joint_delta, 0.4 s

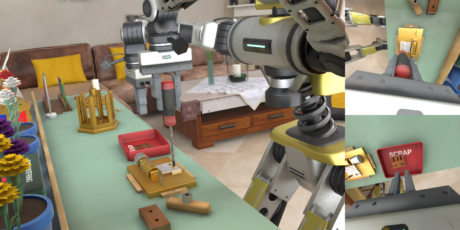R joints 106 61 -98 127 -81 90 66, 345 -222 118, 0 0 -100, -2 -100 0, 13. L joints 132 12 -114 106 -52 70 157, 349 3 179, 0 0 -100, 98 -19 0, 29. Torso joints 326. Base. Camera 648 797 388, -35 -90 -27, -92 38 -9

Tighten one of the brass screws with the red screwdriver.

R500498501497503502495500 L439517555500442546177490 T499 B500500500
